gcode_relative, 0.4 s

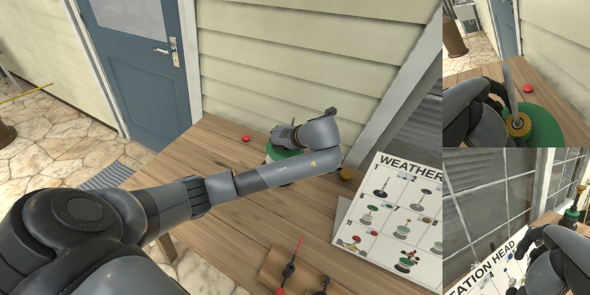R 595 -324 1082, 46 33 -82, 48 -87 -9, 25, tips 17 18 108, 26 74 109, 6 44 75, -13 40 67. L 670 170 916, 46 -6 -88, -1 -100 6, 18, tips 17 -22 108, 26 -69 110, 6 -43 75, -13 -40 67. Base. Head 36 44. Camera 117 48 1402, 58 42 -69, 58 -81 0

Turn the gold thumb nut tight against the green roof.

T1 G91 G1 X0.0 Y0.0 Z0.0 A0.0 B0.0 C0.0 S24.8
T2 G91 G1 X0.4 Y1.2 Z-0.2 A-0.4 B-0.3 C-16.6 S1.7
T2 M100 (thumb) 0.2 -4.5 -1.7
T2 M100 (index) -0.4 6.2 -2.8
T2 M100 (middle) 0.0 0.3 -2.6
T2 M100 (ring) 0.1 0.2 -2.6
